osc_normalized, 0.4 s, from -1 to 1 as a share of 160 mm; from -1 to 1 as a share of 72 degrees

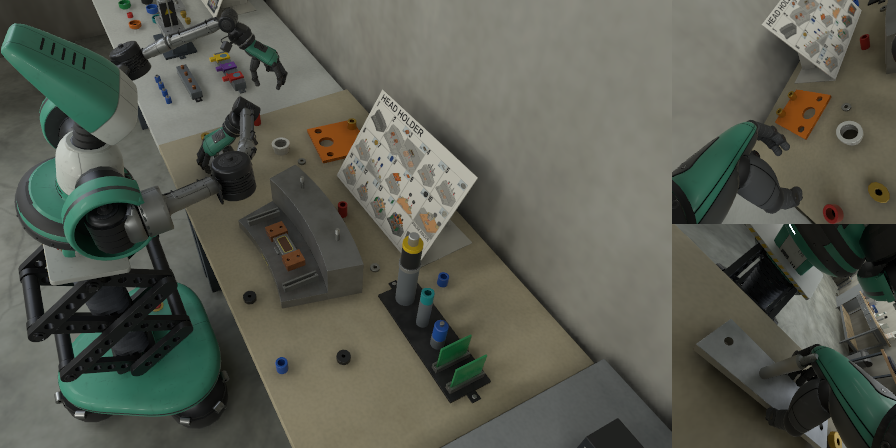R 408 135 28, 1 18 -98, -100 4 0, 49, tips 17 16 124, 21 80 125, 4 80 125, -13 78 121, -28 87 110. L 640 277 171, 0 0 -100, -81 58 0, 53, tips 15 -13 125, 24 -81 126, 7 -81 126, -10 -40 66, -21 -39 59. Base. Camera 166 -1176 1168, 30 61 -74, 90 -44 -1

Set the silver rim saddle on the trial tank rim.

[0.035, -0.084, 0.327, -0.002, 0.000, -0.107, 0.29, 0.000, 0.000, 0.000, 0.000, 0.000, 0.000, 0.000, 0.000, 0.000, 0.000, 0.000, 0.000, 0.000, 0.000, 0.000, 0.000, 0.000, 0.000, 0.000, 0.000, 0.000, -0.11, 0.000, 0.000, 0.000, 0.000, 0.000, 0.000, 0.000, 0.000, 0.000, 0.000, 0.000, 0.000, 0.000, 0.000, 0.000, 0.000, 0.000, 0.000]
